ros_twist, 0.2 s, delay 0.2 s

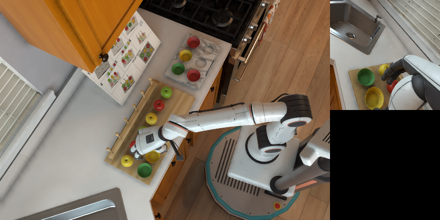R 545 244 91, 1 1 -100, 87 50 2, 78, tips 22 17 176, 34 116 178, 9 116 178, -14 57 94, -30 56 84. Base. Camera 274 475 1460, 19 -30 -93, -93 -35 -8

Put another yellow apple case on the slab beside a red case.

twist: {linear: {x: 0.004, y: -0.002, z: -0.104}, angular: {x: 0.00, y: 0.00, z: 0.00}}
gripper: {position: 0.078}
thumb: {thumb_x: 0.000, thumb_y: 0.000, thumb_z: 0.000}
index: {index_x: 0.000, index_y: 0.000, index_z: 0.000}
middle: {middle_x: 0.000, middle_y: 0.000, middle_z: 0.000}
ring: {ring_x: 0.000, ring_y: 0.000, ring_z: 0.000}
little: {little_x: 0.000, little_y: 0.000, little_z: 0.000}
cmd_vel: {linear: {x: 0.000, y: 0.000}, angular: {z: 0.00}}
